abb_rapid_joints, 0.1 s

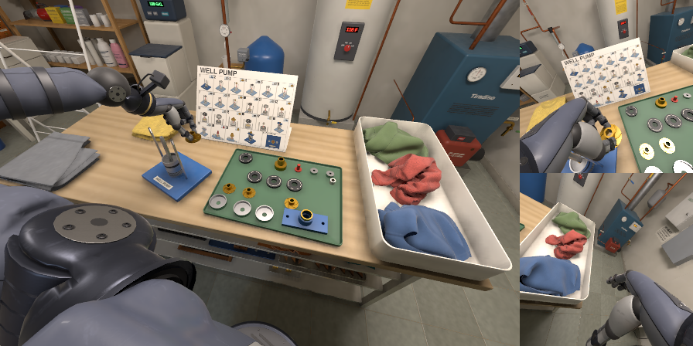R joints -21 123 22 116 89 -47 49, 516 -325 274, 0 0 -100, 100 0 0, 96, tips 15 -12 123, 21 106 124, 4 106 125, -13 107 122, -28 104 102. L joints 49 120 -60 120 98 -33 42, 396 497 228, 18 -33 -93, -88 -47 0, 7, tips 15 -30 124, 16 -60 125, 7 -45 62, -10 -43 55, -22 -42 50. Torso joints 713. Base. Head 36 47. Camera 115 47 584, 55 40 -73, 59 -81 0
T_ROB_R: MoveAbsJ [-21.0,123.0,21.9,116.0,89.1,-46.8,48.9], vmax, fine, tool0;
T_ROB_R: g_MoveTo 96.0;
T_ROB_R: Set_thumb [14.9,-12.0,123.1];
T_ROB_R: Set_index [21.1,105.6,124.2];
T_ROB_R: Set_middle [3.9,106.3,125.3];
T_ROB_R: Set_ring [-12.5,106.7,121.6];
T_ROB_R: Set_little [-28.2,104.3,102.2];
T_ROB_L: MoveAbsJ [48.8,120.3,-60.1,119.5,98.3,-32.7,42.0], vmax, fine, tool0;
T_ROB_L: g_MoveTo 7.4;
T_ROB_L: Set_thumb [15.1,-30.2,124.0];
T_ROB_L: Set_index [15.9,-60.0,125.3];
T_ROB_L: Set_middle [6.8,-45.2,62.5];
T_ROB_L: Set_ring [-10.1,-43.2,55.5];
T_ROB_L: Set_little [-21.9,-41.8,50.5];
Set_torso [713.4];
Set_base [0.0,0.0,0.0];
Set_head [35.9,47.1];

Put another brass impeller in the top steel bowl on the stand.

T_ROB_L: MoveAbsJ [47.0,124.0,-60.9,119.1,93.9,-31.0,51.6], vmax, fine, tool0;
T_ROB_L: g_MoveTo 0.0;
T_ROB_L: Set_thumb [16.0,-41.4,120.4];
T_ROB_L: Set_index [17.5,-49.3,121.7];
T_ROB_L: Set_middle [6.8,-45.2,62.4];
T_ROB_L: Set_ring [-10.2,-43.5,55.4];
T_ROB_L: Set_little [-21.5,-41.8,50.4];
Set_head [35.8,47.1];
